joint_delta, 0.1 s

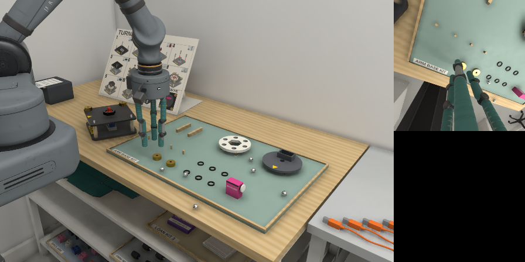R joints -65 88 34 118 -8 33 -103, 428 12 867, 0 0 -100, 94 -33 0, 37. Torso joints 755. Camera -171 -648 1319, 69 58 -43, 64 -77 1

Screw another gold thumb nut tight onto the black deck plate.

R507510523504506462445500
